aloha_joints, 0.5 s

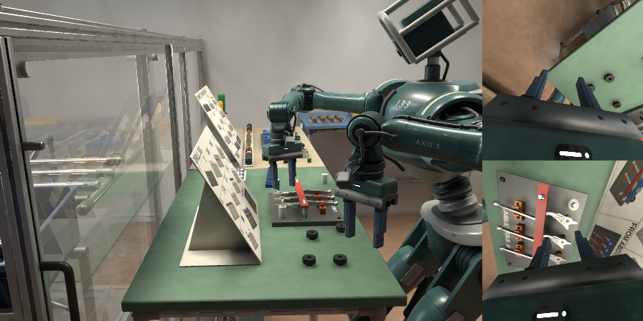R joints 95 30 -93 105 -83 84 -41, 418 -66 101, -3 8 -100, 90 43 1, 46. L joints 82 97 -72 128 97 -97 -111, 297 402 133, 0 0 -100, 62 -79 0, 56. Torso joints 368. Base. Camera 505 1224 493, 3 -97 -24, -100 -2 -4
[1.424, 1.694, -1.256, 2.229, 1.686, -1.694, -1.929, 0.51, 1.657, 0.528, -1.624, 1.838, -1.450, 1.470, -0.714, 0.42, 0.368, 0.000, 0.000, 0.000]

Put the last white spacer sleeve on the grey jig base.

[1.425, 1.693, -1.255, 2.229, 1.686, -1.696, -1.928, 0.51, 1.683, 0.922, -1.590, 2.089, -1.425, 1.568, -1.072, 0.42, 0.368, 0.000, 0.000, 0.000]
